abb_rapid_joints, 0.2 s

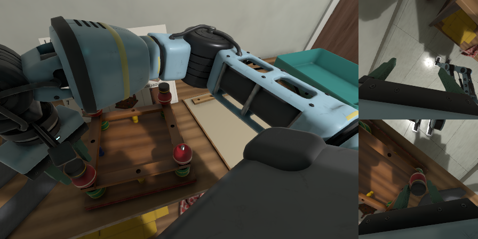R joints 122 11 -81 98 -87 99 -121, 448 18 157, 0 1 -100, -47 88 1, 44. L joints -16 72 69 118 88 -115 12, 303 548 156, 0 0 -100, 0 -100 0, 110. Torso joints 368. Base. Head -39 47. Camera 190 -50 469, 53 -43 -73, -63 -78 0
T_ROB_R: MoveAbsJ [121.9,10.7,-81.0,97.6,-86.8,98.6,-120.6], vmax, fine, tool0;
T_ROB_R: g_MoveTo 43.8;
T_ROB_L: MoveAbsJ [-16.0,71.9,68.8,118.1,88.5,-114.6,12.2], vmax, fine, tool0;
T_ROB_L: g_MoveTo 110.0;
Set_torso [367.6];
Set_base [0.0,0.0,0.0];
Set_head [-38.9,46.9];

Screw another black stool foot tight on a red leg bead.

T_ROB_R: g_MoveTo 3.8;
Set_base [-0.1,-0.1,0.0];
